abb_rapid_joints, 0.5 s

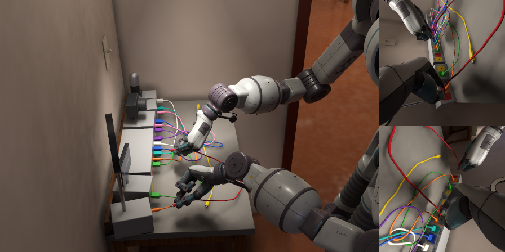R joints 29 20 -41 104 25 -54 -65, 672 24 87, 75 -12 -65, 0 98 -18, 0, tips 19 46 153, 24 71 155, 9 56 79. L joints 12 47 -31 118 0 -46 -13, 604 284 86, 61 47 -64, -61 80 1, 0, tips 17 -44 153, 24 -69 155, 9 -56 79. Torso joints 564. Base. Camera 327 1274 1084, 19 -80 -57, -98 -21 -4
T_ROB_R: MoveAbsJ [29.3,20.3,-41.1,103.7,24.9,-54.2,-65.1], vmax, fine, tool0;
T_ROB_R: g_MoveTo 0.0;
T_ROB_R: Set_thumb [18.9,46.0,152.8];
T_ROB_R: Set_index [24.2,71.1,154.8];
T_ROB_R: Set_middle [8.8,55.8,78.8];
T_ROB_L: MoveAbsJ [11.8,47.4,-31.3,117.8,-0.2,-46.0,-13.0], vmax, fine, tool0;
T_ROB_L: g_MoveTo 0.0;
T_ROB_L: Set_thumb [16.9,-44.3,153.2];
T_ROB_L: Set_index [24.4,-68.9,155.3];
T_ROB_L: Set_middle [8.5,-56.0,79.0];
Set_torso [563.6];
Set_base [0.0,0.0,0.0];

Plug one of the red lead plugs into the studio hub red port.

T_ROB_R: MoveAbsJ [34.6,22.0,-48.7,94.7,44.7,-34.8,-83.6], vmax, fine, tool0;
T_ROB_R: g_MoveTo 0.3;
T_ROB_R: Set_thumb [20.6,55.3,149.9];
T_ROB_R: Set_index [25.2,62.2,151.7];
T_ROB_R: Set_middle [8.7,55.8,78.6];
T_ROB_L: MoveAbsJ [10.0,49.7,-30.2,110.0,-3.3,-22.7,-13.9], vmax, fine, tool0;
T_ROB_L: g_MoveTo 0.3;
T_ROB_L: Set_thumb [19.9,-54.8,150.5];
T_ROB_L: Set_index [26.3,-58.8,152.3];
T_ROB_L: Set_middle [8.5,-56.0,78.9];
